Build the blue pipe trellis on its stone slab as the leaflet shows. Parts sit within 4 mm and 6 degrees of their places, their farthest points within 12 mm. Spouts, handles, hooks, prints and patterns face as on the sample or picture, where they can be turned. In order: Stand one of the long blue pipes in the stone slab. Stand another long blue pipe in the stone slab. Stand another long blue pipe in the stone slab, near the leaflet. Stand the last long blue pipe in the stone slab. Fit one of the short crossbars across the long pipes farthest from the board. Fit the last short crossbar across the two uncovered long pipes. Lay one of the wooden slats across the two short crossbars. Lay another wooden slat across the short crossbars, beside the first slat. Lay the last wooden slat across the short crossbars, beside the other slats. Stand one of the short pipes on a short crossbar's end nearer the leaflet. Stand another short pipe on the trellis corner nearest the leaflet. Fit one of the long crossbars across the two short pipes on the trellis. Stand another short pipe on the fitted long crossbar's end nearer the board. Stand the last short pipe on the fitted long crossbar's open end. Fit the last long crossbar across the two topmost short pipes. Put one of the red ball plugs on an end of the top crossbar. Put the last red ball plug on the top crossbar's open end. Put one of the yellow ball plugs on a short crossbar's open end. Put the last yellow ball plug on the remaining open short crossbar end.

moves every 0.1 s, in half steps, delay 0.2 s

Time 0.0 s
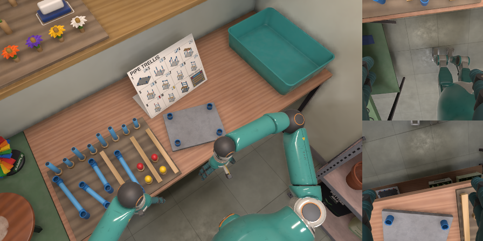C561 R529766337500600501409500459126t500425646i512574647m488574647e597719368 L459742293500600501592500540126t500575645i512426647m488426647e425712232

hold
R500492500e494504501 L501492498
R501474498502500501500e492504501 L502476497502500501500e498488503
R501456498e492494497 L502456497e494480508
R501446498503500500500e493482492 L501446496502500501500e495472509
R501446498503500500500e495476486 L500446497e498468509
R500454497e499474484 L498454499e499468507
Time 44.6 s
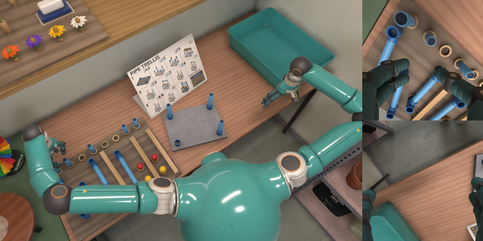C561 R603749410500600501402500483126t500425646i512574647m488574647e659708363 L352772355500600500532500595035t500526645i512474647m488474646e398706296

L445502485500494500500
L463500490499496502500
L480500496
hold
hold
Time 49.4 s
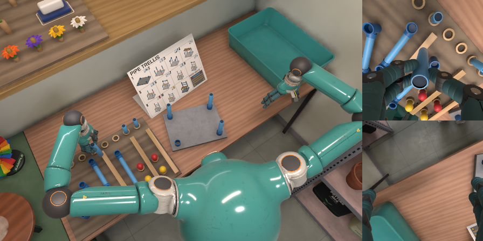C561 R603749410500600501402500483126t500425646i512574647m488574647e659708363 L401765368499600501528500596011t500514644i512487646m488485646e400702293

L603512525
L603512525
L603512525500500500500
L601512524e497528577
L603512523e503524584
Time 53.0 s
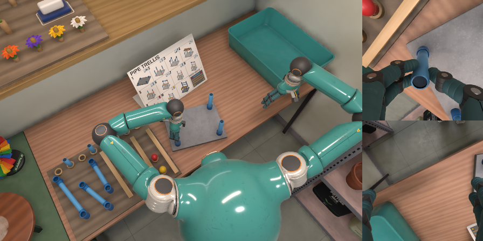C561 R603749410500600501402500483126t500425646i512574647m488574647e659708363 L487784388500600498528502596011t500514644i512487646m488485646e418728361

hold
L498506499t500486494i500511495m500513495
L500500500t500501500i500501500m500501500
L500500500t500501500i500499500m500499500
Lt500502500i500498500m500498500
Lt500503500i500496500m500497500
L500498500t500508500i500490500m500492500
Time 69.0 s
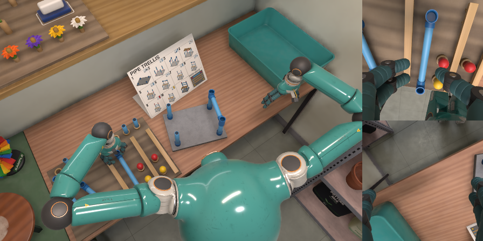C561 R603749410500600501402500483126t500425646i512574647m488574647e659708362 L420768353498600499577502564034t500526646i512475647m488475647e405696281

L500500500
hold
hold
B501495505
B502487513
B504479520
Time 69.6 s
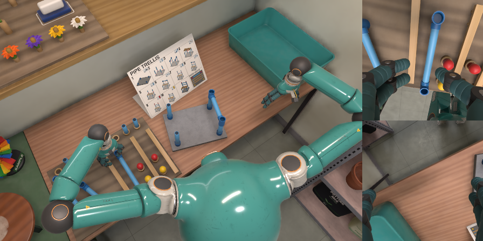C561 R603749410500600501402500482126t500425646i512574647m488574647e660708363 L418767353498600499577502564034t500526646i512475647m488475647e406696281

B506474524
B506473525
B505476522
B504483516
B502492508
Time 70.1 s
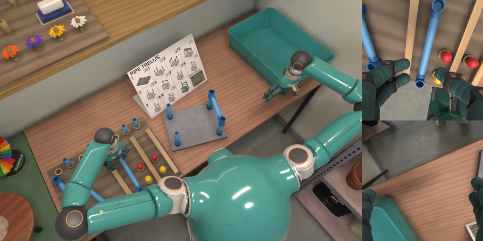C561 R606749420500600501403500475126t500425646i512574647m488574647e666708379 L427767348498600499571502570034t500526646i512475647m488475647e420696275

hold
hold
hold
hold
hold
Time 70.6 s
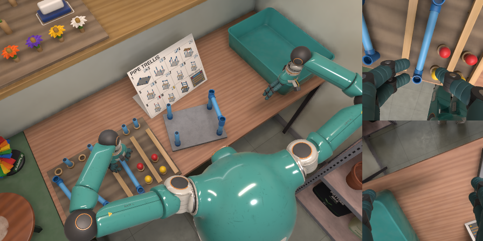C561 R606749423500600501404500473126t500425646i512574647m488574647e667708381 L428768347498600499570502572034t500526646i512475647m488475647e423696274

hold
hold
L482512487500498500500
L465526473500496500500
L447538459500494500500
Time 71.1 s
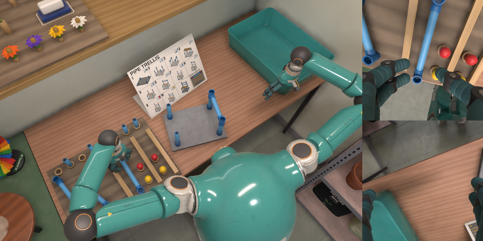C561 R606749423500600501404500473126t500425646i512574647m488574647e667708381 L428768347498600499570502572034t500526646i512475647m488475647e423695273

L435544452501492498500
L427550447501492498500
L424554443500492500500
L422556442502492501500
L424554443502490501500e498506495
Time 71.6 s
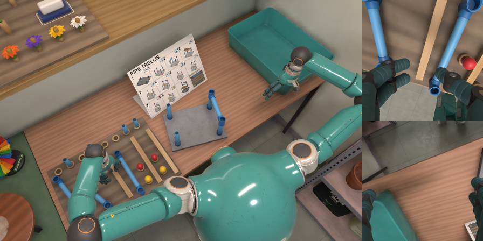C561 R606749423500600501404500473126t500425646i512574647m488574647e667708381 L411779335500600499565501576034t500526646i512475647m488475647e428692268

L432546450500492500500
L445538460500494500500
L459528470500496500500
L472520480500496500500
L487510490
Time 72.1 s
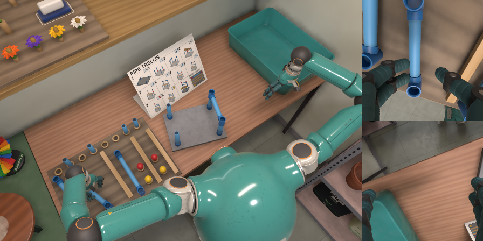C561 R606749423500600501404500473126t500425646i512574647m488574647e667708381 L393792322500600500559500581034t500526646i512475647m488475647e427694268

hold
hold
L501516507499500502500
L501534514
L501544510
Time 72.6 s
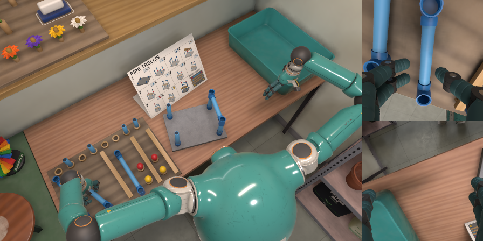C561 R606749423500600501404500473126t500425646i512574647m488574647e667708381 L391794320500600500558500581034t500526646i512475647m488475647e425695270

L500546504
L500538500
L500526500
L500512500
L500504500
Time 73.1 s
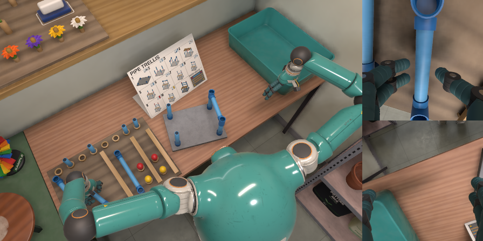C561 R606749423500600501404500473126t500425646i512574647m488574647e667708381 L391805322500600500558500581034t500526646i512475647m488475647e421698275

hold
hold
Lt500491500i500508500m500508500
Lt500497499i500502499m500502499
Lt500487496i500510497m500510497
Lt500495500i500505500m500505500
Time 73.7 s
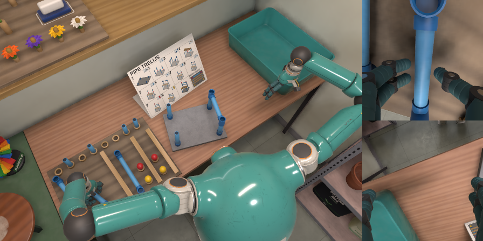C561 R606749423500600501404500473126t500425646i512574647m488574647e667708381 L391806322500600500558500581025t500521645i512479646m488479647e421698275

Lt500498501i500502501m500503501
Lt500497499i500502500m500502500
L500502500500502500500t500485493i500511496m500511496
Lt500475487i500519492m500519492
Lt500475486i500520491m500520491
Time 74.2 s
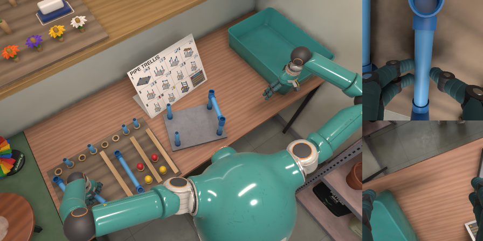C561 R606749423500600501404500473126t500425646i512574647m488574647e667708381 L391806322500600500559500581017t500517644i512482646m488483646e421698275

Lt500474486i500521491m500521491
hold
Lt500475487
Lm500522491
L500494500
L500484500
L500470500
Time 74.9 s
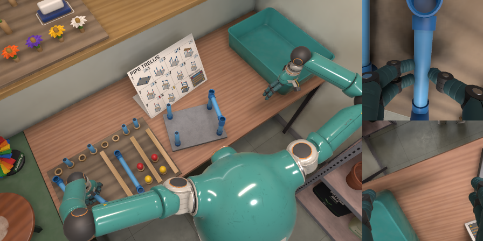C561 R606749423500600501404500473126t500425646i512574647m488574647e667708381 L391806322500600500559500581015t500515643i512483645m488483646e421698275

L500460500
L511460513500502500500
L533470535500506500500e505500491
L555476554500512500500
L570474567500514500500
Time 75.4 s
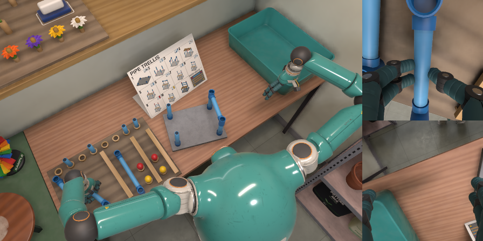C561 R606749423500600501404500473126t500425646i512574647m488574647e667708381 L393798324500600500560500580015t500515643i512483645m488483646e424696272

L576472573500516500500
L580472575500516500500
L579472576501516498500
L577472575501516498500
L577470575500516500500
